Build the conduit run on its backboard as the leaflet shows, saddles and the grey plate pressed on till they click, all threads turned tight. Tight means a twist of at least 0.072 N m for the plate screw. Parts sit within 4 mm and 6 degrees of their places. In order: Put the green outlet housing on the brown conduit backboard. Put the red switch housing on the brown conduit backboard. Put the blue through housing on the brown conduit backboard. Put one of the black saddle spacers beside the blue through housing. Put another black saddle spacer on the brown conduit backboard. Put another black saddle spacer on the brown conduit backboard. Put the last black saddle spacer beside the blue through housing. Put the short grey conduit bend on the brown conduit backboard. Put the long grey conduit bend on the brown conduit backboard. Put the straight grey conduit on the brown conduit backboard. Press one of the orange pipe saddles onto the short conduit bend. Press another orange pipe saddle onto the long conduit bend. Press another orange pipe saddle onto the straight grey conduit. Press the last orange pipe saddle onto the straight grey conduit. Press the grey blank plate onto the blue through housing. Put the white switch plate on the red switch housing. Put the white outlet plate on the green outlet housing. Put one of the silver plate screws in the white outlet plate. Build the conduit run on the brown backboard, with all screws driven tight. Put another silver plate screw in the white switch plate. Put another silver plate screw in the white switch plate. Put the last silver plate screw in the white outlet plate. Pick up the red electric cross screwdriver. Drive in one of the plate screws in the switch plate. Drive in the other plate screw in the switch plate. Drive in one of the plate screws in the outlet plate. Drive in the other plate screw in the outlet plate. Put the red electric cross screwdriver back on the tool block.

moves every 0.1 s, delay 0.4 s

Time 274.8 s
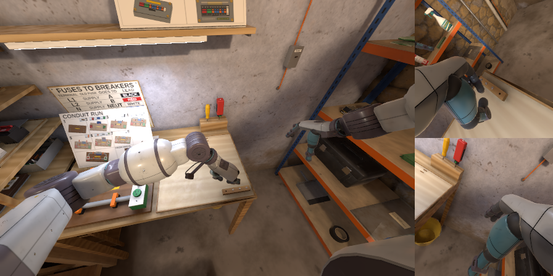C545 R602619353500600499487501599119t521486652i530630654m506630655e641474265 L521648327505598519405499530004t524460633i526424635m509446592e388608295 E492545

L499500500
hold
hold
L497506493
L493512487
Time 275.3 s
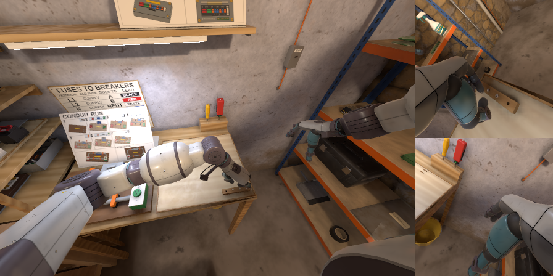C545 R602618353500600499487501599119t521486652i530630654m506630655e642474265 L531655328507598520407500536004t524460633i526424635m509446592e398612298 E492545

L493518487
L496517493
L499512498
hold
hold
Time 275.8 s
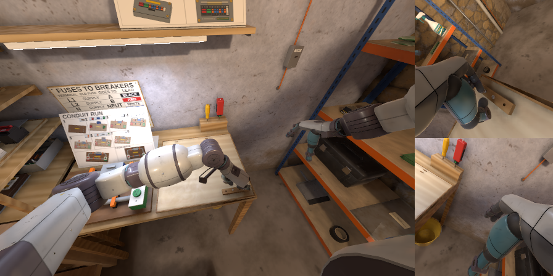C545 R602619353499600499487501599119t521486652i530630654m506630655e641475265 L530657325507598520407500536004t524460633i526424635m509446592e396614296 E492545

L500502500
hold
Lt500497500i500502501
Lt500495500i501504501
hold
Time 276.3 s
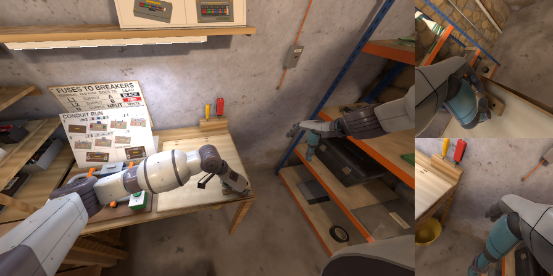C545 R602619353499600499487501599119t521486652i530630654m506630655e642475265 L529662324508598520407500536004t524460633i527424635m509446592e395616293 E492545

Lt500496500i501504501
Lt500497500i500504501
Lt500497500i500504501
Lt500497500i500504501
Lt500500499i500501499
L499502501t500498498i500502498m500500497
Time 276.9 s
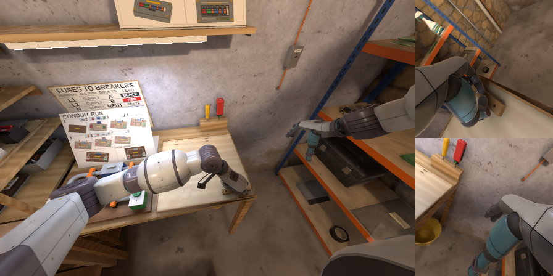C545 R602619353499600499487501599119t521486652i530630654m506630655e642475265 L529662323508598520407500536000t524455633i528428635m509446592e395616294 E492545

L499500501t501497498i501503498m500501496
L499496501t501496498
L500492501m500500496
L500490500t500496498m500500496
L500490500i500504498m500500496
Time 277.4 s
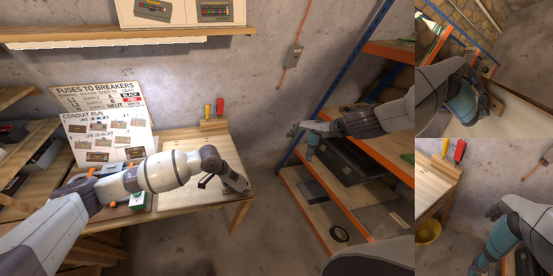C545 R602619353499600499487501599119t521486652i530630654m506630655e642475265 L529662323508598520407500535000t524454633i527431635m509446592e395616294 E492545

L500492500m500500496
hold
Lm500500496
hold
hold
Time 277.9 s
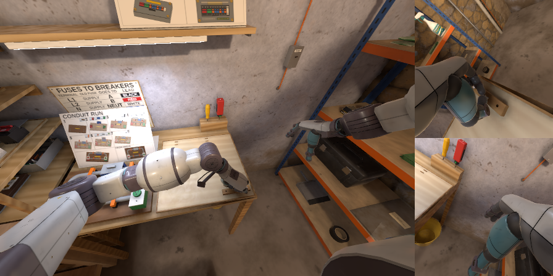C545 R602618353499600499487501599119t521486652i530630654m506630655e642474265 L529658324508598520407500536000t524453633i528431635m509447585e395614294 E492545

L500491500m500498498
L499482500
L494474499
L486474497500498500500
L475477496500496500500
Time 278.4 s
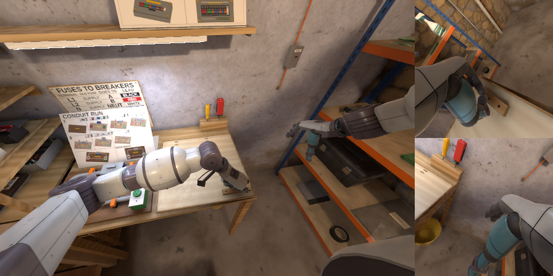C545 R602618353499600499487501599119t521486652i530630654m506630655e642474265 L529657324507598520407500536000t524453633i527431635m509447580e395614295 E492545

L465483495499494500500
L460489494499494500500
L458493493499494500500
L458496494499494500500
L458499494499493500500
